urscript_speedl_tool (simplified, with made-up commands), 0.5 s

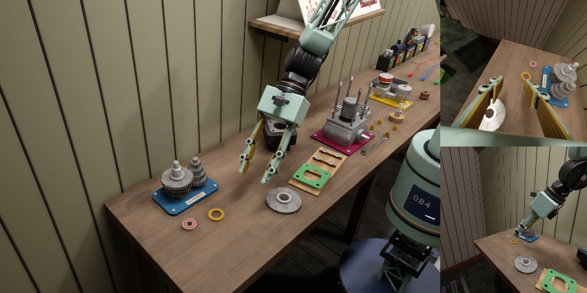R 107 618 761, -39 78 -49, -80 -1 60, 61. Base. Camera 1680, 0 57 82, 100 -1 0

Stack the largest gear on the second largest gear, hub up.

speedl(in_tool([-0.152, -0.105, -0.017, 0.05, -0.01, -0.09]), a=5)
rq_move(166)
set_base([0.000, 0.000, 0.000])
